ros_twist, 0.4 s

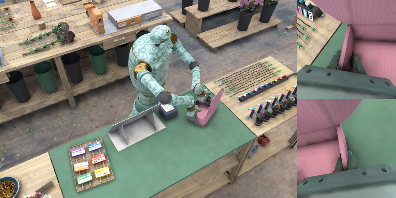R 552 -190 24, 50 -7 -86, -8 -100 3, 9. L 570 45 29, 60 26 -76, -9 -92 -38, 38. Base. Camera 856 -1459 1632, -35 59 -73, 87 50 -1

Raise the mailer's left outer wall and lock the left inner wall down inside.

right_twist: {linear: {x: 0.000, y: 0.000, z: -0.002}, angular: {x: 0.00, y: 0.00, z: 0.00}}
right_gripper: {position: 0.000}
left_twist: {linear: {x: -0.010, y: -0.007, z: 0.053}, angular: {x: 0.00, y: 0.00, z: 0.00}}
left_gripper: {position: 0.038}
cmd_vel: {linear: {x: 0.000, y: 0.000}, angular: {z: 0.000}}
